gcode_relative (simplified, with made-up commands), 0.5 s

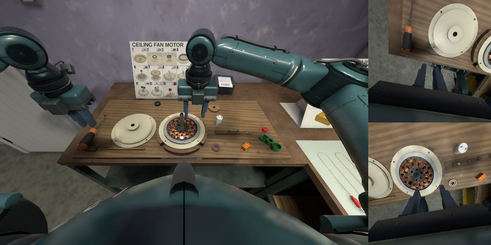R 419 -37 162, 0 1 -100, -1 -100 -1, 48. L 366 304 175, 1 0 -100, 0 -100 0, 18. Base. Head 0 48. Camera 108 0 463, 67 0 -74, 0 -100 0

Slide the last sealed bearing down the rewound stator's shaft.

T1 G91 G1 X-40.8 Y-75.3 Z-70.5 A-0.3 B-0.4 C0.0 S47.8
